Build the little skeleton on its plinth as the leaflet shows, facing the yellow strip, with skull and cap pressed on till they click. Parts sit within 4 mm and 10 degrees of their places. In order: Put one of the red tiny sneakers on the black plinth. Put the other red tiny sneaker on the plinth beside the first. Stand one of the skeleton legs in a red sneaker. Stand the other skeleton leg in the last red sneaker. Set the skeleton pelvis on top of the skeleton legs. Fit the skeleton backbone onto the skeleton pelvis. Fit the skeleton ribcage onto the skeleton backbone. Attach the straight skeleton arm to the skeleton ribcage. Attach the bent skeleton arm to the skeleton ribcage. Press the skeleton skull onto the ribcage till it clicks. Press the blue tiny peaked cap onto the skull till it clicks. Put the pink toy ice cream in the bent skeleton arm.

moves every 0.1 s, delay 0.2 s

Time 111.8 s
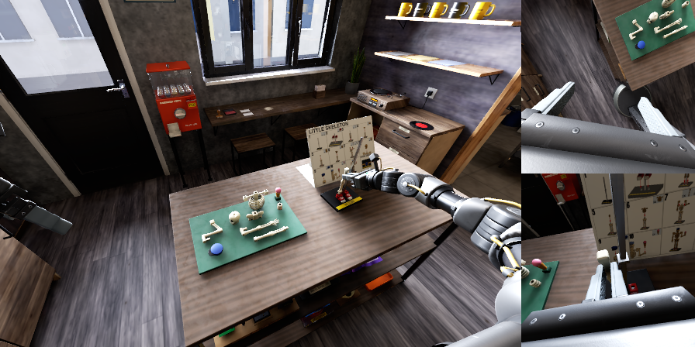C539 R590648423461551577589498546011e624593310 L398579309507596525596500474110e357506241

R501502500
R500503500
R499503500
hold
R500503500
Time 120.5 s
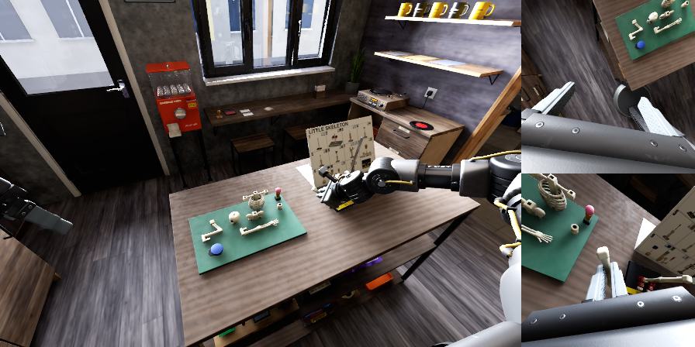C539 R559645396475570567557454569011e626568315 L398579309507596525596500474110e357507241

R550493525510509527500
R553494527509508528500
R554496529509507528500
R551499532507505526500
R545503534506503522500
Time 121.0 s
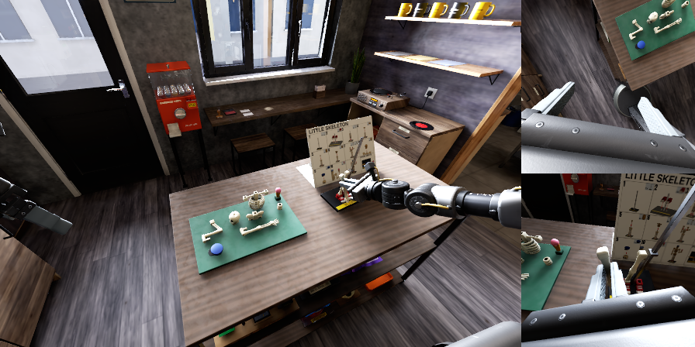C539 R589641410460538583586483549011e634576305 L398579309507596525596500474110e357507241

R533506534504502515500
R520510531502501508500
R504511525501501503500
R494510519
R490509513
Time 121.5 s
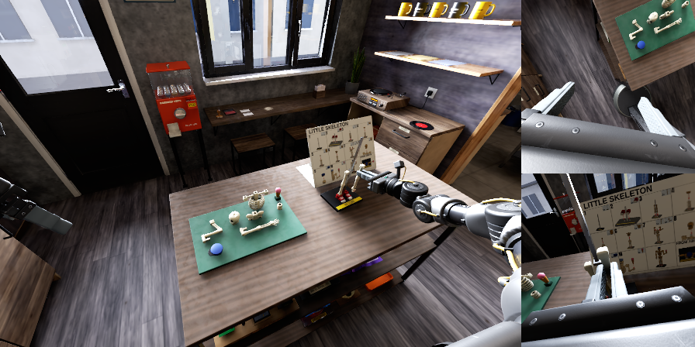C539 R604643424455523586589501546011e621592313 L398579309507596525596500474110e357506241

R492508508
R495507504
R498506501
hold
hold
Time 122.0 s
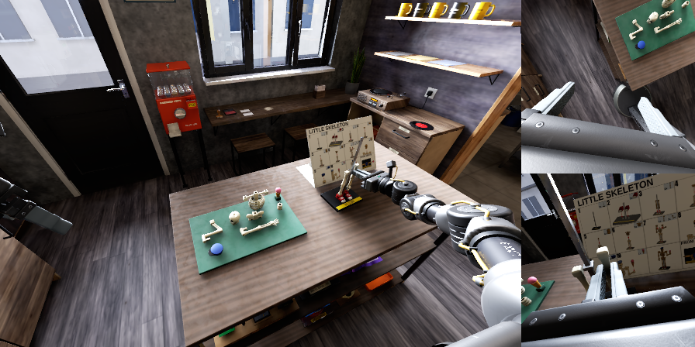C539 R601647430455522587589501545011e614598317 L398579309507596525596500474110e357506241

R500500500
hold
hold
hold
R498500499
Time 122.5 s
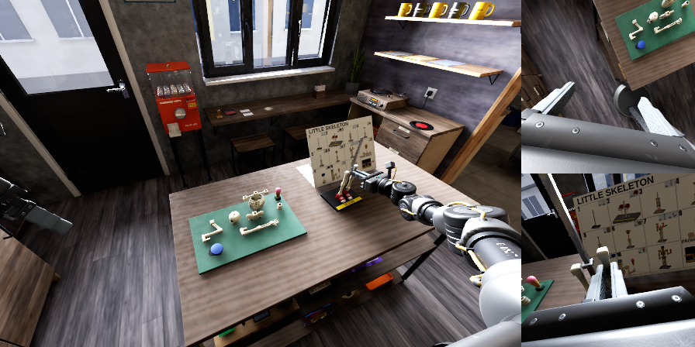C539 R601648430455523587589501545011e613598317 L398579309507596525596500474110e357506241

R496501499e498500502
R497502499
R499502500
R500503499
R499503499
R500503500
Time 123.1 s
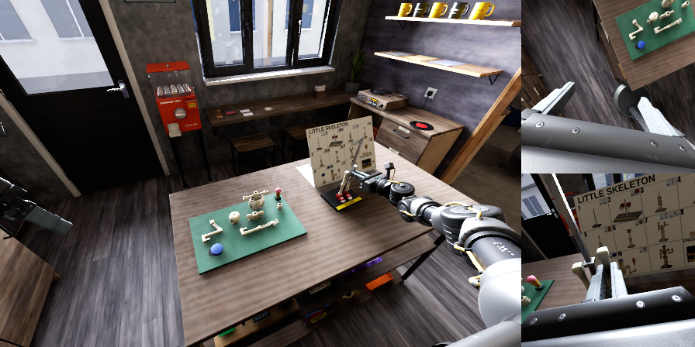C539 R600649429455523587589501545011e613599317 L398579309507596525596500474110e357507241

R500502500
R500503500
R500504500
R500505500
R500504500
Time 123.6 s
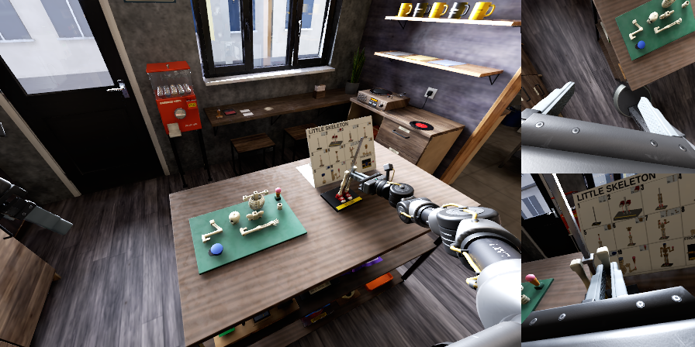C539 R600650429455523587589501546011e611601317 L398579309507596525596500474110e357507241

R500503500
R500502500
hold
hold
R500500500500500500510
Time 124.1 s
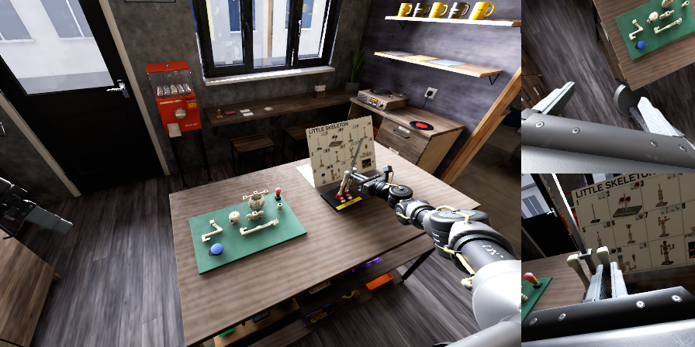C539 R600652429455523587589501546011e609603318 L398579309507596525596500474110e357507241

R501500499500500500505
R506497489
R510494478
R503491466498500499500e546464480
R490490460497500499500e544458478
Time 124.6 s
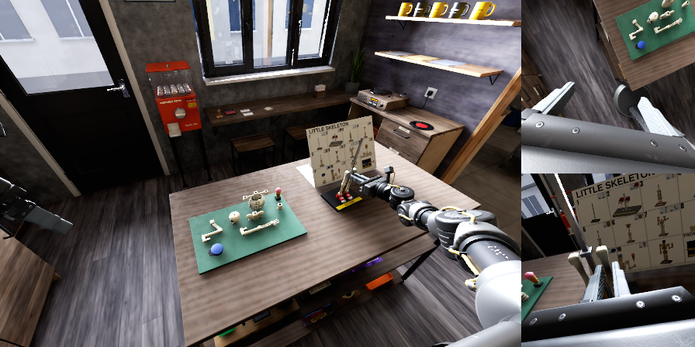C539 R602651423456523587589501545016e616599314 L398579309507596525596500474110e357507241

R475490458496501498500e537460480
R458492462495501498540
R446492469494501497540
R440494474493500497540
R438494478492501497540
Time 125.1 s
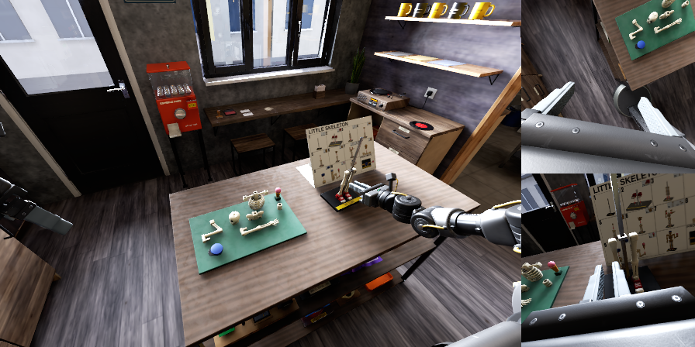C539 R584646405459532586590501543035e632582305 L398579309507596525596500474110e357507241

R439497480492501497540e491494514
R438498483492501497540
R438499486492502496538
R436501487492502496500
R437502488492502496500
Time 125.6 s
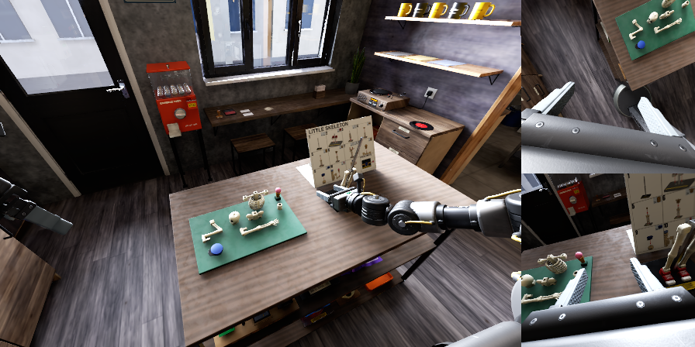C539 R556645397464544582592502540088e627580312 L398579309507596525596500474110e357507241

R437505490492502497500e460505534
R436506491493502497500e453504536
R438509493493503496500e447507534
R437512494493503496500e442511531
R439518496494502497500e439516525
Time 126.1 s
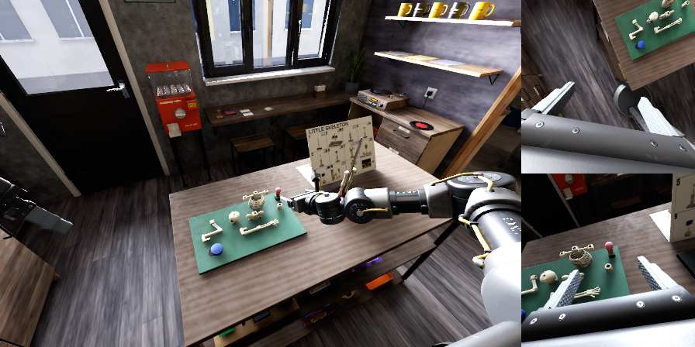C539 R523648392470557577593501536097e606583329 L398579309507596525596500474110e357507241

R440524497494502497500e437519520
R451529499e444519512
R461533502497501499500
R475531503
R488523503
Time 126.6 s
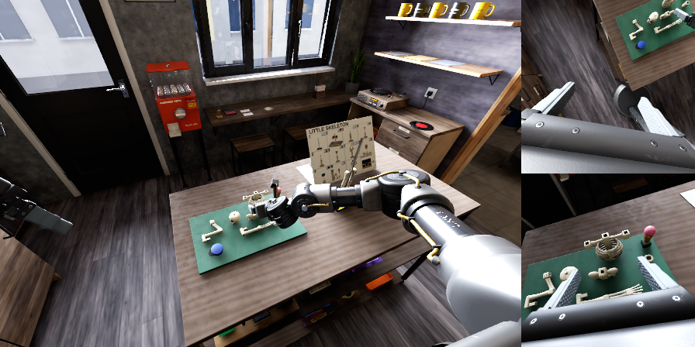C539 R494663392475564572595500533097e577592337 L398579309507596525596500474110e357506241

R497513502
hold
hold
hold
R499500500
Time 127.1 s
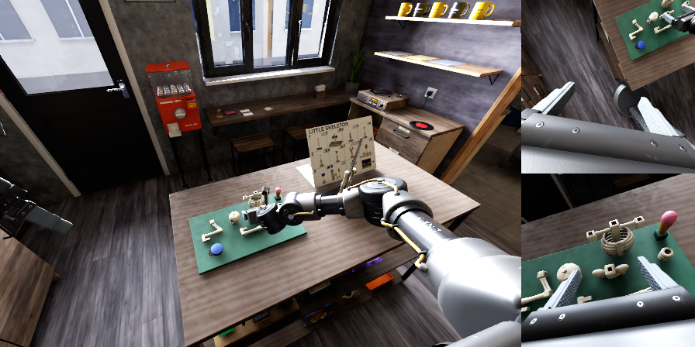C539 R492667392475565572594500533097e572596337 L398579309507596525596500474110e357506241

R499504502
R498510503
R498517505
R498521507e486507499
R498520507
R497515505
